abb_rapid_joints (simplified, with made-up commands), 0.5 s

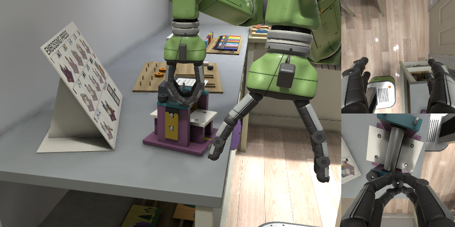R joints -55 54 15 40 126 140 -2, 425 302 936, 0 0 -100, -100 -5 0, 0, tips 18 -7 147, 18 -1 143, -18 9 147, -18 1 143. L joints 69 -17 90 50 126 140 -127, 246 629 969, 8 23 -97, 99 -7 7, 126, tips 18 74 147, 18 -74 147, -18 -74 147, -18 74 147. Torso joints 665. Base. Camera 276 1134 1229, 20 -91 -36, -98 -22 0
T_ROB_R: MoveAbsJ [-55.3,53.6,14.9,40.5,125.8,140.5,-1.9], v10, fine, tool0;
T_ROB_R: g_MoveTo 0.0;
T_ROB_R: Set_thumb [18.4,-7.4,146.8];
T_ROB_R: Set_index [18.4,-1.4,143.2];
T_ROB_R: Set_middle [-18.4,8.8,147.4];
T_ROB_R: Set_ring [-18.4,0.9,143.4];
T_ROB_L: MoveAbsJ [69.0,-17.0,90.2,50.3,125.7,140.2,-126.8], v10, fine, tool0;
T_ROB_L: g_MoveTo 126.1;
T_ROB_L: Set_thumb [18.4,74.0,146.6];
T_ROB_L: Set_index [18.4,-74.1,146.5];
T_ROB_L: Set_middle [-18.4,-74.1,146.5];
T_ROB_L: Set_ring [-18.4,74.1,146.5];
Set_torso [665.2];
Set_base [0.0,0.0,0.0];

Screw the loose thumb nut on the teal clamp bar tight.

T_ROB_R: MoveAbsJ [-55.4,56.4,7.0,47.2,123.1,143.8,55.5], v80, fine, tool0;
T_ROB_R: Set_thumb [18.6,24.8,124.0];
T_ROB_R: Set_index [18.4,-35.6,114.1];
T_ROB_R: Set_middle [-18.4,-36.2,111.4];
T_ROB_R: Set_ring [-18.4,36.0,114.3];
T_ROB_L: MoveAbsJ [68.9,-17.2,90.3,50.3,125.6,140.3,-126.8], v10, fine, tool0;
